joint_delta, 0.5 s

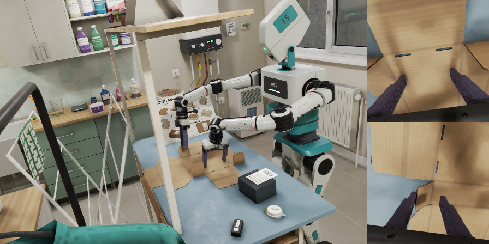R joints 87 20 -86 49 88 -82 32, 645 -170 65, 11 10 -99, 5 99 11, 53. L joints 83 19 -93 68 101 -68 -47, 549 22 18, -1 -34 -94, 100 -4 0, 99. Torso joints 390. Base. Camera 1037 1250 773, -26 -90 -36, -93 33 -15

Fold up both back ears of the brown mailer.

R456495563486590575467476 L486495493492494512497501 B500500500
